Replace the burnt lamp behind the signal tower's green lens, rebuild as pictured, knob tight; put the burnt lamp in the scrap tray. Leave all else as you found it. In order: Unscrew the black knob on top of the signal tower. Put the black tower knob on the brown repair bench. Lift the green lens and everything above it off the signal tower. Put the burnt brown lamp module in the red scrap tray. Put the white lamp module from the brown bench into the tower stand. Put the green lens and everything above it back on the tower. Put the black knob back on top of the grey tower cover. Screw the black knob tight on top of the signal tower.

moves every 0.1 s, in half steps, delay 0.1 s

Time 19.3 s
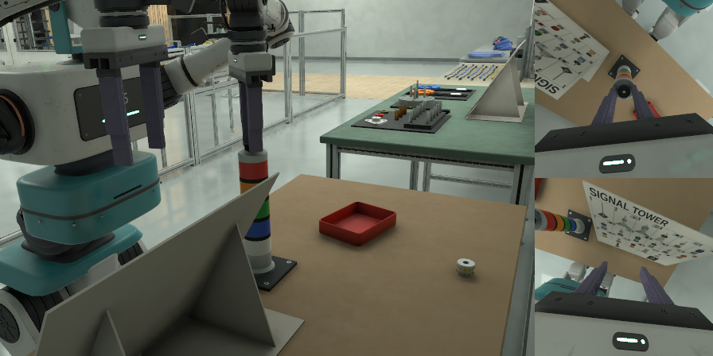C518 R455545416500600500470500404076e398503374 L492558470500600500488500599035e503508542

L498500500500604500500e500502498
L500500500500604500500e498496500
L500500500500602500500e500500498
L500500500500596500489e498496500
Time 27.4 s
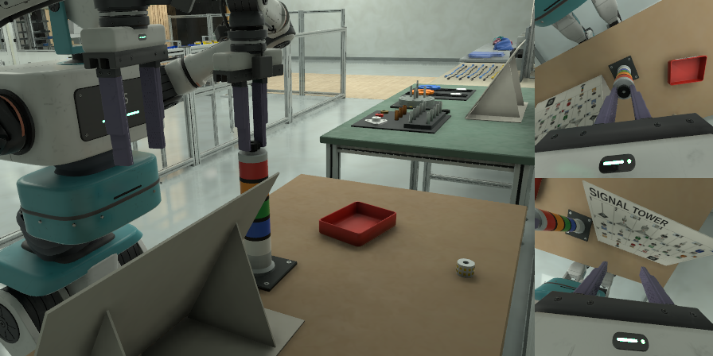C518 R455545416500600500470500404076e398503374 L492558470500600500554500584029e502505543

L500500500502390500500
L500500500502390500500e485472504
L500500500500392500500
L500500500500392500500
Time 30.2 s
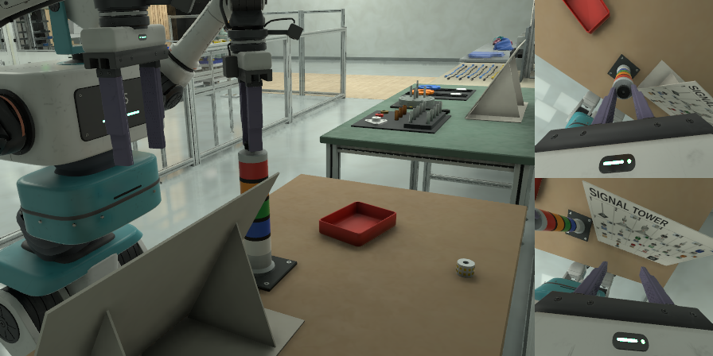C518 R455545416500600500470500404076e398503374 L492558470499600500520500402035e486483544

L500502500500610500500e524526504
L500500500500608500500
L498500500498608500500
L500500500498608500500
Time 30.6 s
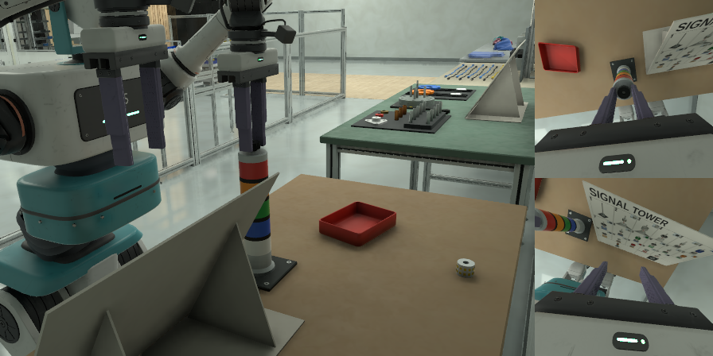C518 R455545416500600500470500404076e398503374 L492558469500600500433500426035e493491545

L500500502500608500500e518526499
L500500500500608500500
L500500500500610500500
L500500500500610500500e517524494
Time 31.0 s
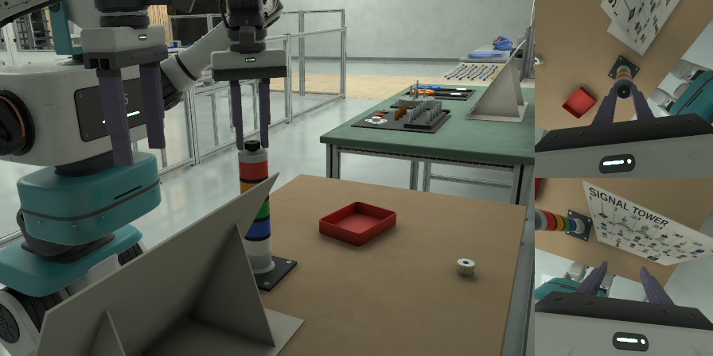C518 R455545416500600500470500404076e398503374 L492558470500600500400500500035e498498544

L500500500500608500500
L500502500500608500500
L500502500500608500500
L500500500500608500500e509520493
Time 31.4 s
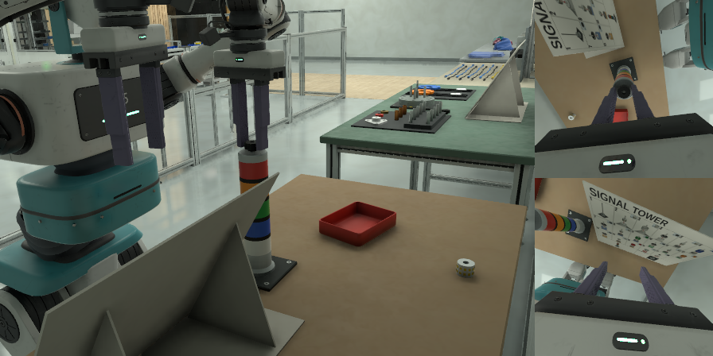C518 R455545416500600500470500404076e398503374 L492558470500600500433500574035e501504543

L500500500500610500500
L500500500500610500500
L500500500500608500500
L500500500500608500500e503504496
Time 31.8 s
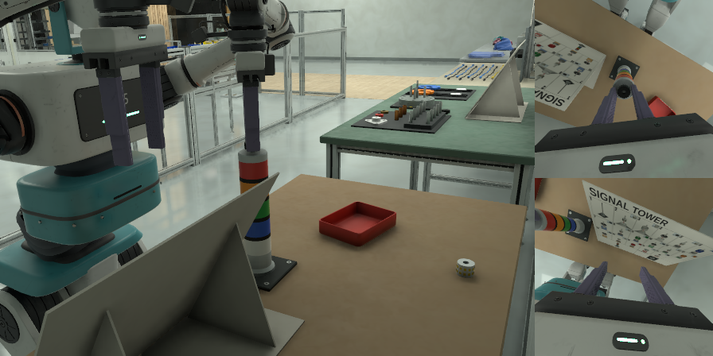C518 R455545416500600500470500404076e398503374 L492558470500600499500501600035e503508542

L500500500500608498500e498494500
L500500500500608498500e498498498
L500502500500610500500e498498498
L500500500500604500489
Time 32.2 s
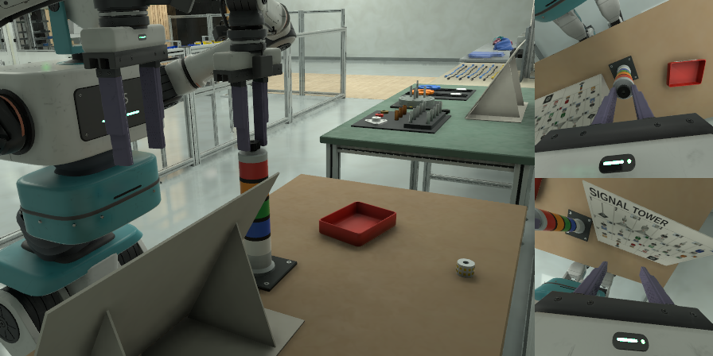C518 R455545416500600500470500404076e398503374 L492558470500600500574500567035e503509542

L500498500500574500500
L500500500500542500500
L500502500500518500500
hold
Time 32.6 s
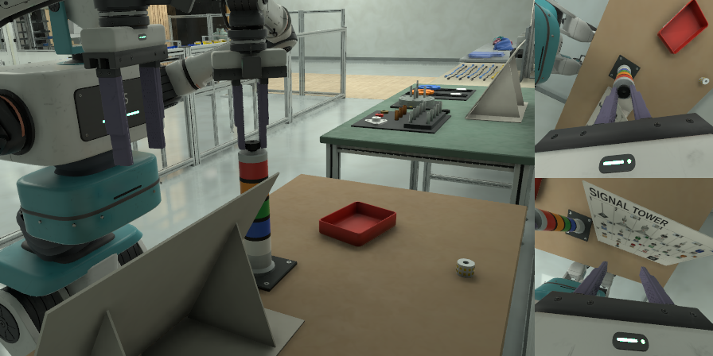C518 R455545416500600500470500404076e398503374 L492558470499600500599501514029e504511541

hold
L500500500500500500495
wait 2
L500500500500454500500e493482505
L500500500500408500500
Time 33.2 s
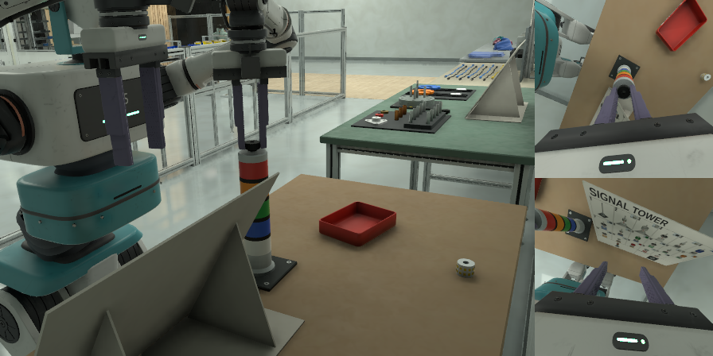C518 R455545416500600500470500404076e398503374 L492558470500600500596501527029e504509542

L500500500502392500500
L500500500502390500500
L500500500500390500500e487472506
L500500500500392500500
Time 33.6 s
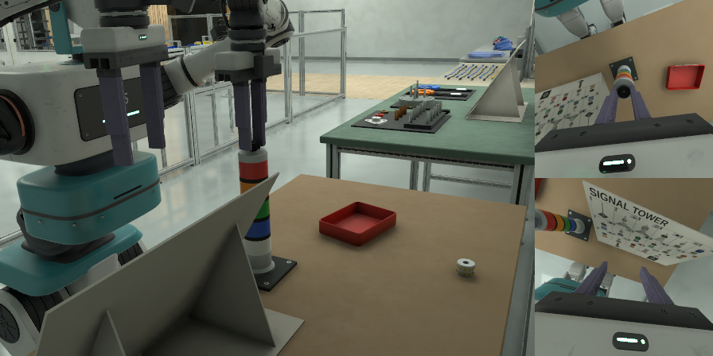C518 R455545416500600500470500404076e398503374 L492558470499600500553500585029e502506542

L500500500502392500500
L500500500502392500500e483472504
L500500500500390500500
L500500500500390500500
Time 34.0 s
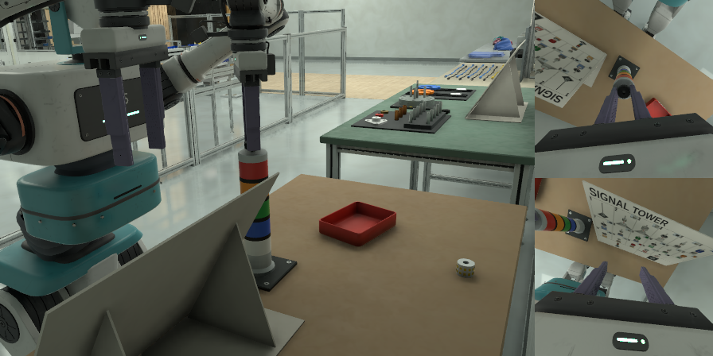C518 R455545416500600500470500404076e398503374 L492558470500600500463500593029e498498544

L500500500502392500500e482472501
L500500498502392500500
L500500498500390500500
L500500498500390500500e475470502
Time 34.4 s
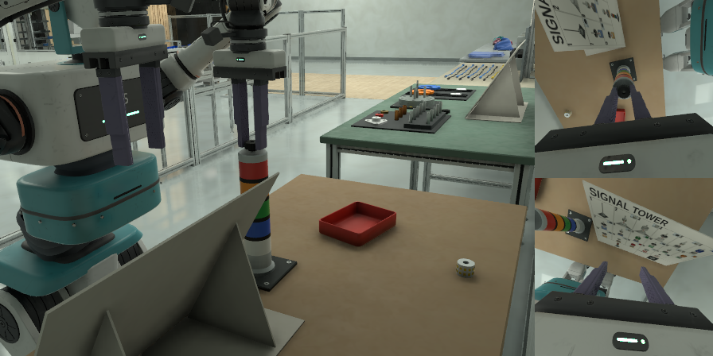C518 R455545416500600500470500404076e398503374 L492558470500600500411499545028e495494545

L500500498500392500500
L500500498500392498500
L500500498500392498500e472468498
L500500498500390500500
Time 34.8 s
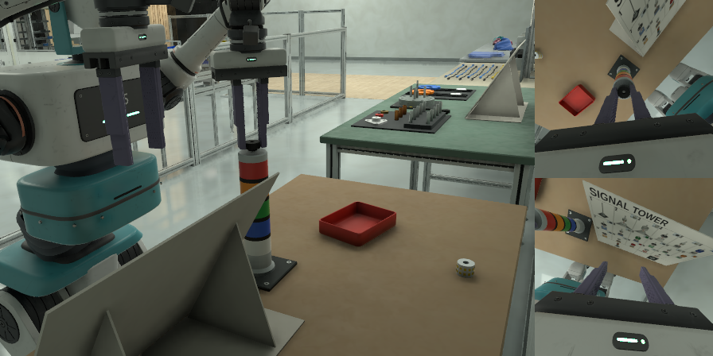C518 R455545416500600500470500404076e398503374 L492558470500600500411500454028e488486545

L500500498500390500500
L500500498500392500500e463468490
L500500498502392500500
L502500498502392498500e477482493
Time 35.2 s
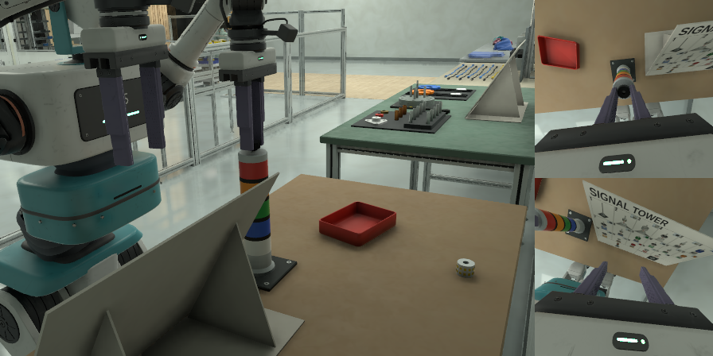C518 R455545416500600500470500404076e398503374 L492558470499600500475500403028e481479543

L502500498500392498500e492494497
L502500500500390500500e496496499
L502500500500390500500e496496497
L502500500502398500514e500500498
